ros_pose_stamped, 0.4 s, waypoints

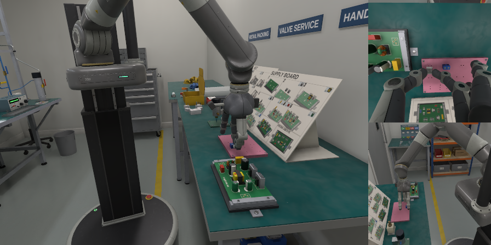R 416 436 859, -3 1 -100, -96 29 3, 10, tips 0 -18 175, 30 104 172, 0 15 178, -30 105 171. Base. Camera 1007 62 1159, -91 28 -31, 31 95 -4
pose: {position: {x: 0.4164, y: 0.4359, z: 0.8590}, orientation: {x: 0.595, y: -0.803, z: -0.014, w: 0.008}}
gripper: {position: 0.0099}
thumb: {thumb_x: 0.0000, thumb_y: -0.0177, thumb_z: 0.1750}
index: {index_x: 0.0303, index_y: 0.1040, index_z: 0.1724}
middle: {middle_x: 0.0000, middle_y: 0.0154, middle_z: 0.1779}
ring: {ring_x: -0.0303, ring_y: 0.1055, ring_z: 0.1714}
base: {forward: 0.0000, left: 0.0000, turn_left: 0.000}

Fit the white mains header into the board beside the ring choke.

pose: {position: {x: 0.4391, y: 0.4048, z: 0.8784}, orientation: {x: 0.377, y: -0.926, z: -0.019, w: 0.007}}
gripper: {position: 0.0000}
thumb: {thumb_x: 0.0000, thumb_y: -0.0034, thumb_z: 0.1694}
index: {index_x: 0.0303, index_y: 0.0974, index_z: 0.1751}
middle: {middle_x: 0.0000, middle_y: -0.0078, middle_z: 0.1677}
ring: {ring_x: -0.0303, ring_y: 0.0985, ring_z: 0.1744}
base: {forward: 0.0001, left: 0.0000, turn_left: -0.001}
